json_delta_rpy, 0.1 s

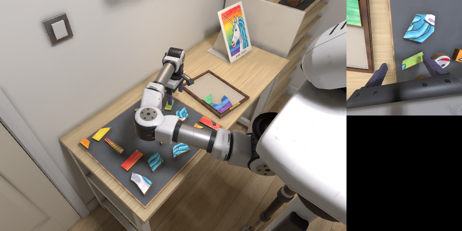R 738 -158 64, 0 0 -100, -24 97 0, 94. Base. Camera 188 458 842, 45 -49 -74, -74 -67 0

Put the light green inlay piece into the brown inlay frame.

{"arm": {"position": {"x": 5.6, "y": 5.7, "z": -2.2}, "rotation": {"roll": 0.3, "pitch": 0.1, "yaw": 3.3}}}
